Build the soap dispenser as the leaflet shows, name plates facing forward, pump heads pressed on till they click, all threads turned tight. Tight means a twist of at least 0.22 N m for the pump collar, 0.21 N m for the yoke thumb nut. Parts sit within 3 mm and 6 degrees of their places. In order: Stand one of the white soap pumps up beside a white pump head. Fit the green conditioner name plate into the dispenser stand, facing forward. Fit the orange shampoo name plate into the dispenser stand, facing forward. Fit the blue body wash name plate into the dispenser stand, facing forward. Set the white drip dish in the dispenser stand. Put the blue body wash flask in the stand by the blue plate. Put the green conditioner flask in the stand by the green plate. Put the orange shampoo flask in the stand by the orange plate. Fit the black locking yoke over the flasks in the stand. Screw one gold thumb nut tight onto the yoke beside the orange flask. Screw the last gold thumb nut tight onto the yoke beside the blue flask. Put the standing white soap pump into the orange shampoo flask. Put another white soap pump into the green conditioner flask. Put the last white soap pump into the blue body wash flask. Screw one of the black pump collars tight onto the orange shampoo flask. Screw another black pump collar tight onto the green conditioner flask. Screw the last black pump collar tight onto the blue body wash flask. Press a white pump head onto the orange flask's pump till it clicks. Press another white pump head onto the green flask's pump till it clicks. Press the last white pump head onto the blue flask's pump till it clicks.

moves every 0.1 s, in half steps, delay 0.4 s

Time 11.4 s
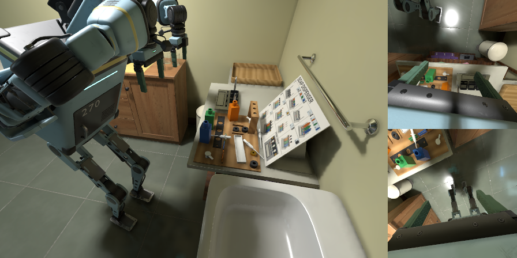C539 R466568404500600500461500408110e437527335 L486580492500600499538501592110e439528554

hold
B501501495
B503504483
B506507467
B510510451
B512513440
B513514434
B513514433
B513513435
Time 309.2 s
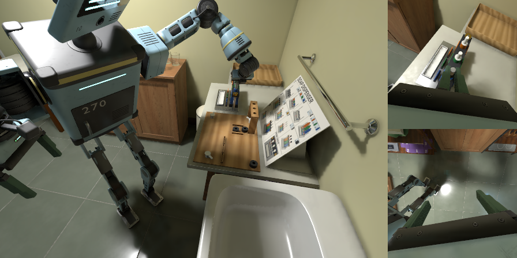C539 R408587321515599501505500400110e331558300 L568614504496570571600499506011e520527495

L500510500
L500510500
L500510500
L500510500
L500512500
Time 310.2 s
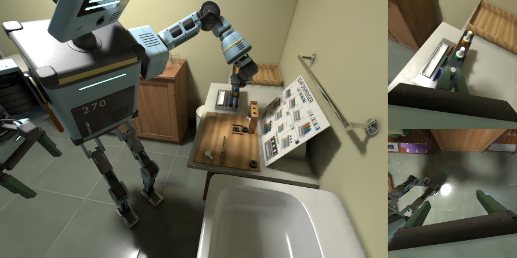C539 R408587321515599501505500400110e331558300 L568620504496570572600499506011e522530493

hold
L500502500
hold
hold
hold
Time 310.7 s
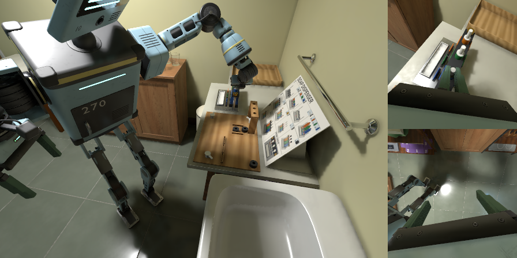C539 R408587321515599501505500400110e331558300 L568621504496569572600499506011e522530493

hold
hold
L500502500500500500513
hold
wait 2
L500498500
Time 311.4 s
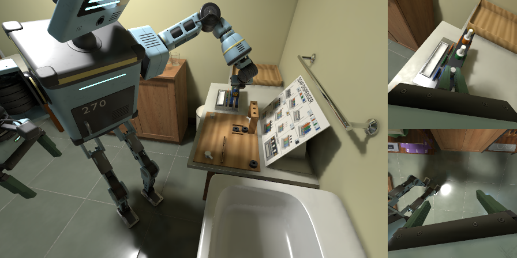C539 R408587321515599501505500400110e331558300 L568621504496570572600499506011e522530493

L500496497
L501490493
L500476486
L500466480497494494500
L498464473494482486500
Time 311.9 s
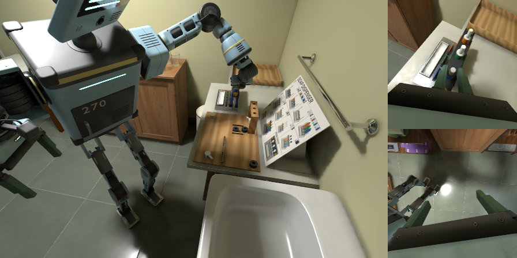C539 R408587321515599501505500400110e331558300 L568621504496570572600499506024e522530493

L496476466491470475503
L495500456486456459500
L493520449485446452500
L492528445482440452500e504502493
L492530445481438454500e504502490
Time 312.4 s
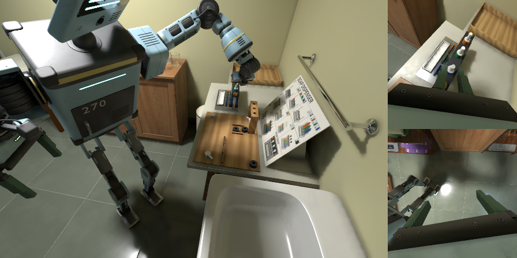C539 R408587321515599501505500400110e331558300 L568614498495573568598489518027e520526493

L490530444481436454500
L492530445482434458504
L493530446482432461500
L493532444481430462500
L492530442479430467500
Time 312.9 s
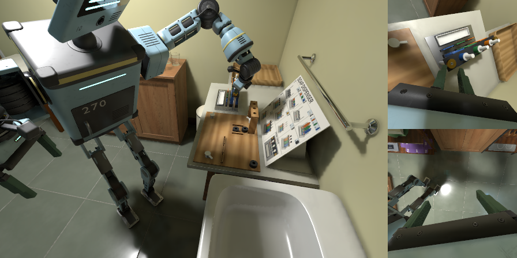C539 R408587321515599501505500400110e331558300 L566620483497585553560459569027e521526491

L492528445479428469503e507502484
L492528445481426471500
L492528445481426474500
L490528444480424478500
L490528444480424481504
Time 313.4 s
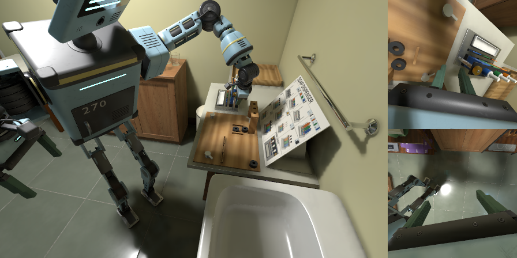C539 R408586321515599501505500400110e331558300 L564628467497594535490465593034e522528488

L493528444480424483500
L493528444480424486500e507504476
L492526445480424489500e506502473
L492526451481430493500e505502477
L495526459483444495500
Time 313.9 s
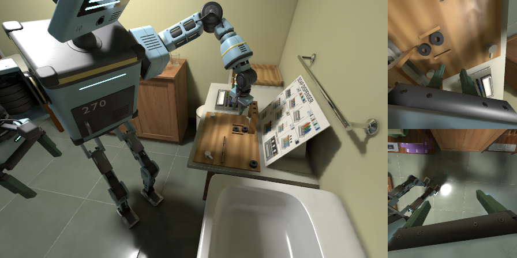C539 R408587321515599501505500400110e331558300 L562636452498599516425488565038e524529484

L498522473490462496503
L498514487494482497500
L500508494499494499500
hold
hold
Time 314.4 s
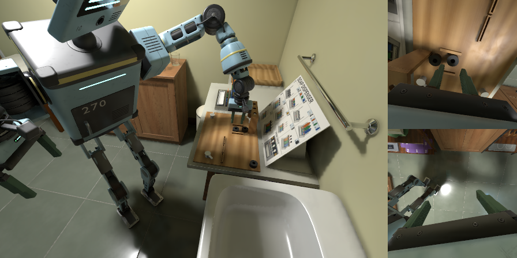C539 R408587321515599501505500400110e331558300 L560643440500600501401500515041e526530477

hold
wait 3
L500506500
L500510500
L500512500
L500512500
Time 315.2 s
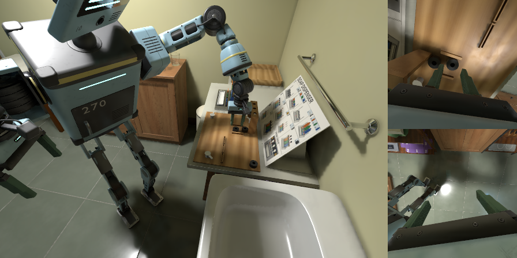C539 R408587321515599501505500400110e331558300 L560644439501600500401501512041e526531476

L500512500
L500512500499500501500
L500512500
L500512500
L501510499
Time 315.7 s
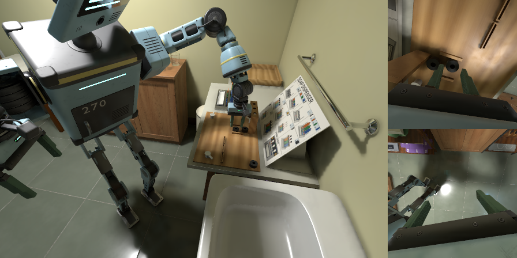C539 R408587321515599501505500400110e331558300 L560647439501600500401501512041e527533475

L500510500
L499512499
L499512499
L500510500
L500510500
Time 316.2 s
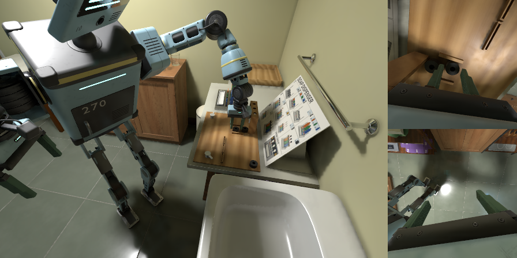C539 R408587321515599501505500400110e331558300 L560650439500600500401500512041e528535475

L500510500
L500508500
L500504500
L500502500
hold
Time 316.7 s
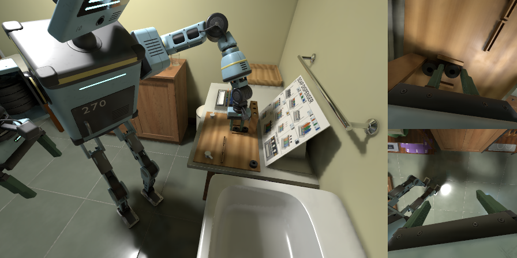C539 R408587321515599501505500400110e331558300 L560653439500600500401500512041e529537473

hold
L500500500500502500489
hold
hold
hold
hold
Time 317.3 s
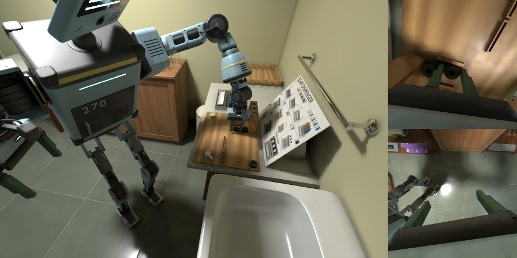C539 R408587321515599501505500400110e331558300 L560654439500600500401500512040e529538473

hold
L500498500
L500492500
L501476501
L501456501500498500500
L502436513500494500500
L505422527500490500500
L508426552500480500500
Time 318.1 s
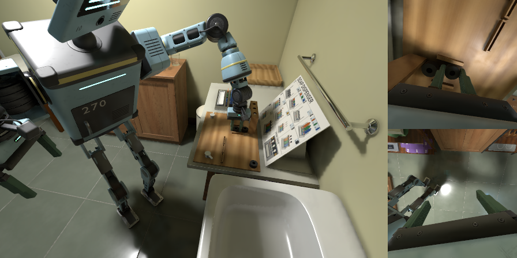C539 R408587321515599501505500400110e331558300 L560651439500600500401500513033e528536474

L513436579500468500500e465458563
L515446594500462500500
L517448601501460499500
L517452604501458501500
L517450604501458501500
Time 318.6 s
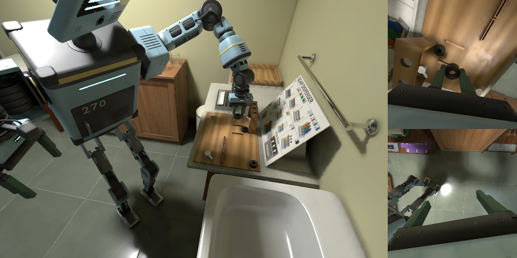C539 R408587321515599501505500400110e330558300 L562633450500600499400500497033e521524488

L517452604500458500500
L517452604501458499500e461476532
L515450606503458500500e467478523
L515450603501458501500e471484522
L517450604500458500500
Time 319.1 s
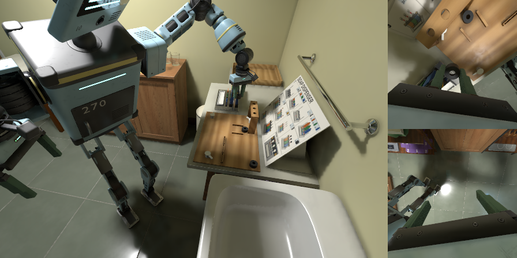C539 R408587321515599501505500400110e330558300 L566620478500600498409500459033e510518505

L518452606501458501500
L517452604501460501500
L515458600503462500500
L513474590501466499500
L512500578500474500500
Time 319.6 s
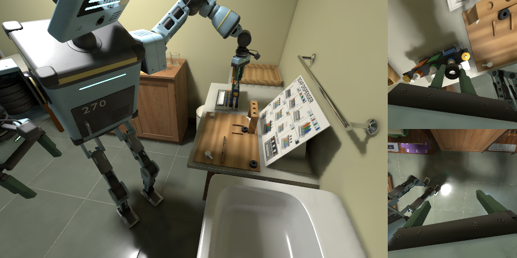C539 R408587321515599501505500400110e330558300 L570606507500600498432499427033e502515512

L509532563500484500500
L507554548
L507560537e512550525
L505554527
L502538518
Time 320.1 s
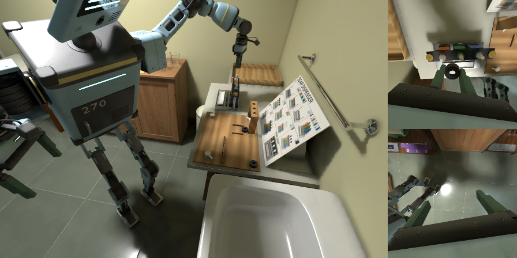C539 R408587321515599501505500400110e330558300 L573604530500600498454498411033e502521517

L502520510
hold
hold
hold
hold
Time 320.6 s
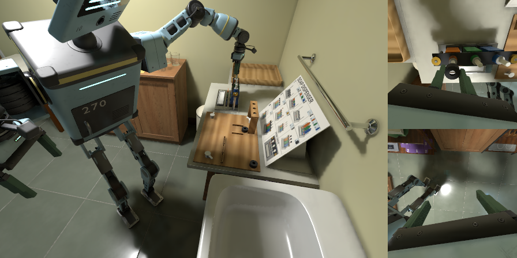C539 R408586321515599501505500400110e331558300 L574616536500600498455499411033e505530521

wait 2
L503502497
L503506494
L503508494
L503508497
L501508499
L500510500
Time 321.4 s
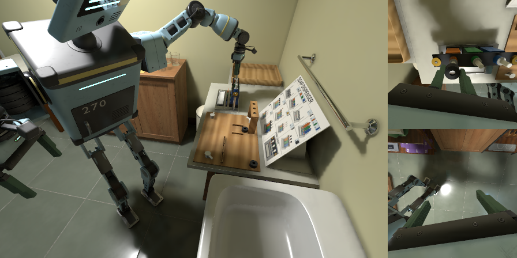C539 R408587321515599501505500400110e331558300 L575616536500600499455499411033e505531521

L500510500
L500510500
L500510500
L500512500
L500510500
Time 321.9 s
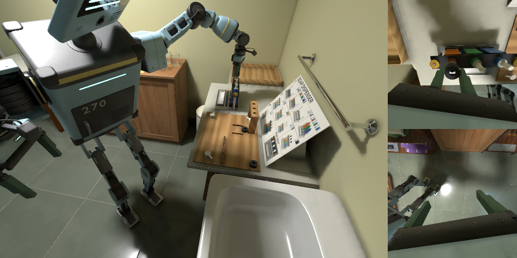C539 R408587321515599501505500400110e331558300 L575619535500600499455499411033e506532521

L500510500
L500510500
L500510503
L500510503
L500510500
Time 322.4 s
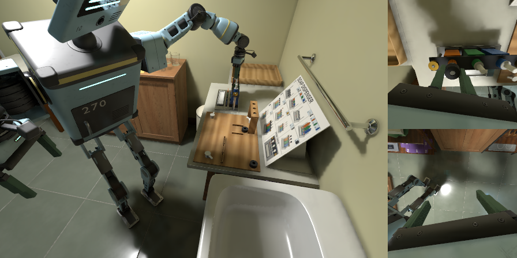C539 R408587321515599501505500400110e331558300 L575622535500600499455499411033e506534521

L500510500
L500510500
L500508500
L500508500
hold
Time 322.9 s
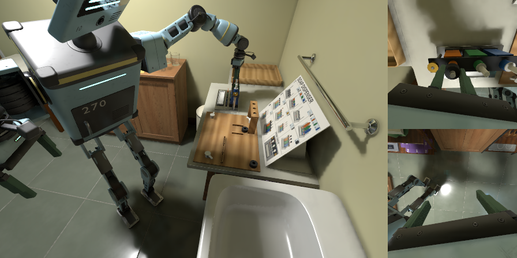C539 R408587321515599501505500400110e331558300 L575625535500600499455499411033e507535521

hold
L500506500
L500500500
L501498499
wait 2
L500502500
L500506500
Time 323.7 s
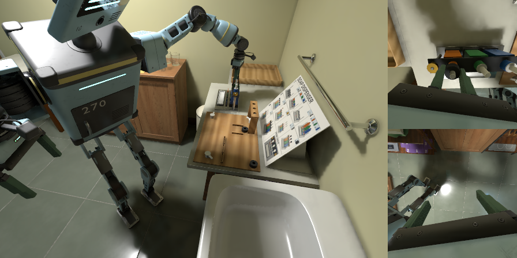C539 R408587321515599501505500400110e331558300 L575625536500600499455499411033e507535521

L500506500
L500504500
hold
hold
L500502500500546500500
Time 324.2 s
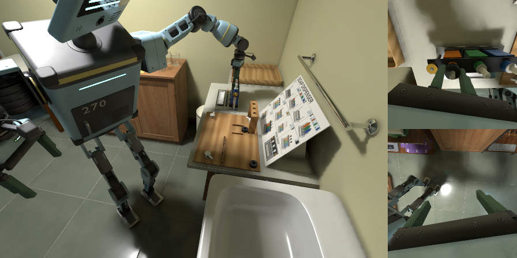C539 R408587321515599501505500400110e331558300 L575626535500600499455499411033e507536521

L500502500500592500500
L499502501500608500500
L499502501500604500500
L500502500500578500500
L500502500500552500500
L499502501500540500500
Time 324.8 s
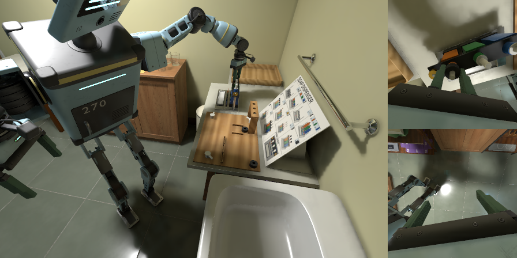C539 R408587321515599501505500400110e331558300 L575626535500600499415499447033e506538524

L500502500500536500500
L500502500500536500500
L500502500500540500500
L499502501500566500500
L499502501500588500500
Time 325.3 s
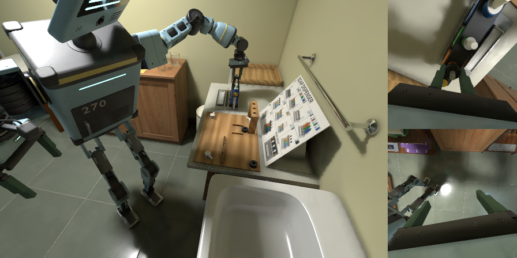C539 R408587321515599501505500400110e331558300 L575626535500600498400500498033e504540526

L500502500500576500500
L500502500501552501500
L499502501501538501500
L499502501500536500500
L499502501500536500500
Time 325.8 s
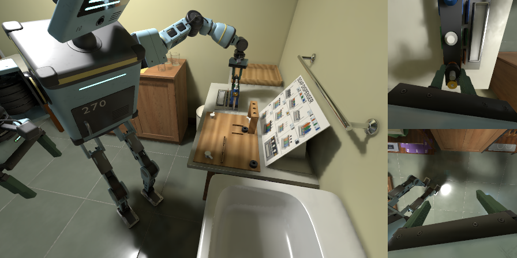C539 R408587321515599501505500400110e331558300 L575626535501600498417502556033e503542528

L499502501500542500500
L499502501500566500500e500500500
L499502501503592500500
L499502501503606500500
L499502501500610500500
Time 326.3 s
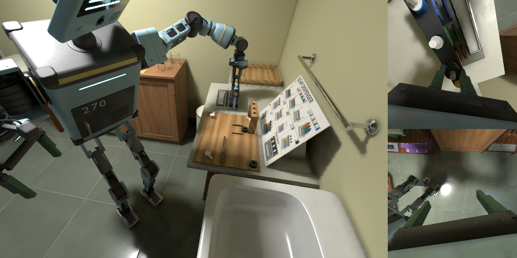C539 R408587321515599501505500400110e331558300 L575626535501600498443502582033e503543528

L499502501500610500500
L499504501501610499500
L500504503501610499500
L500504503503608500500
L500504503503610500500
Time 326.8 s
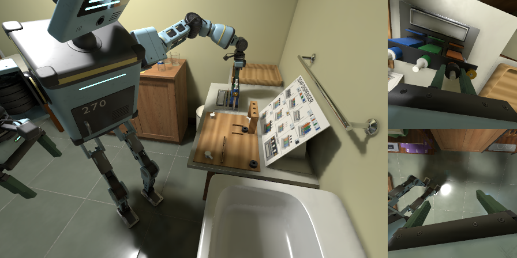C539 R408587321515599501505500400110e331558300 L575626535500600498535502594033e502545530

L500504503500608500500
L500504503500610500500
L500504503501606499500
L500504503503580500500
L500504503503552500500
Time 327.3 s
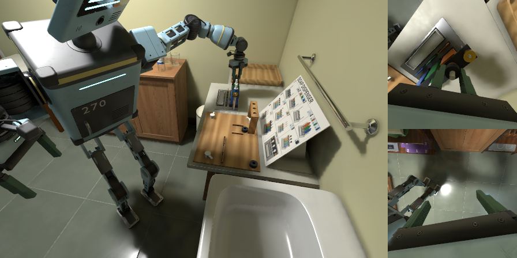C539 R408587321515599501505500400110e331558300 L575626535500600498598500518033e501547531

L500504503500538500500
L499504504500536500500
L500504503500536500500
L500504503501540499500
L500504503501566499500
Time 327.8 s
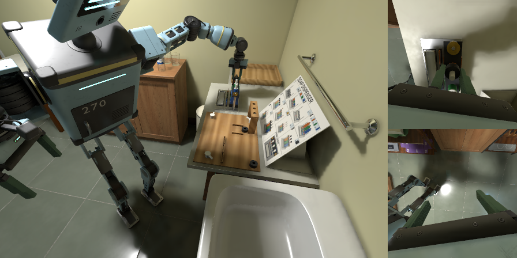C539 R408587321515599501505500400110e331558300 L575626535500600498588499452033e501548531

L500504503503586500500
L500504503500560500500
L500504503500522500500
hold
hold
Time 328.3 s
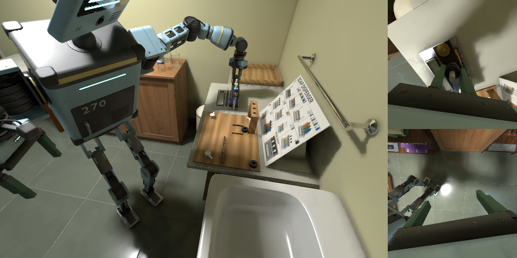C539 R408587321515599501505500400110e331558300 L575626535500600498550498414032e501549532

L500500500500500500500
hold
hold
hold
L500502503500456500509
L500502503500412500500
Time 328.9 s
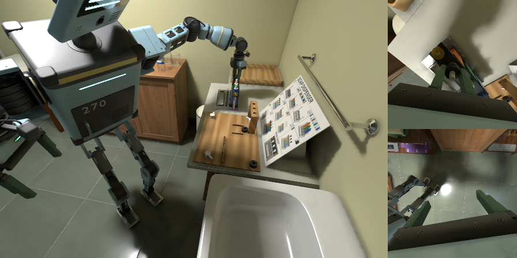C539 R408587321515599501505500400110e331558300 L575626535500600498541498409032e500549532

L500502503499396501500
L500500500499394501500
L500500500499396501500
L500500500500396500500
L500500500500396500500
L500500500499394501500
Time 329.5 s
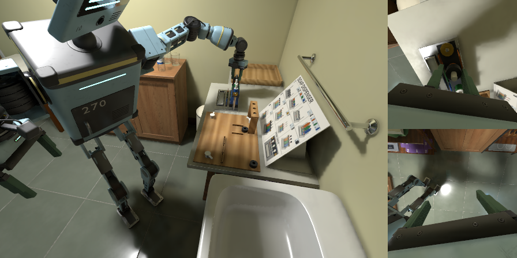C539 R408587321515599501505500400110e331558300 L575627536500600498587499450041e501548531

L500500500499394501500
L501500499500396500500
L500498500500394500500
L500498500499396501500
L500500500499396501500
